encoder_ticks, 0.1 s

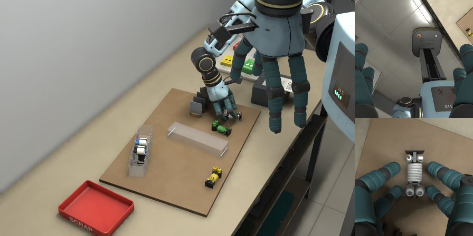R joints 50 97 -98 99 98 -65 -70, 183 -491 38, -39 16 -91, 39 92 0, 33, tips 19 -24 131, 19 24 131, -19 25 131, -19 -24 131. L joints 156 10 -147 47 -24 115 -72, 462 197 634, 0 0 -100, 0 -100 0, 112, tips 19 66 131, 19 -66 131, -19 -66 131, -19 66 131. Torso joints 777. Base. Camera 766 705 1040, -25 -75 -61, -95 32 0
2613,3151,935,3180,3166,1310,1247,33,19,-24,131,19,24,131,-19,25,131,-19,-24,131,3818,2163,381,2583,1780,3355,1227,112,19,66,131,19,-66,131,-19,-66,131,-19,66,131,777,0,0,2048

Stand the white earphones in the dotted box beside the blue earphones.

2613,3152,935,3181,3165,1310,1247,24,19,-20,131,19,19,131,-19,21,131,-19,-19,131,3818,2163,381,2584,1780,3355,1227,112,19,66,131,19,-66,131,-19,-66,131,-19,66,131,777,0,0,2048
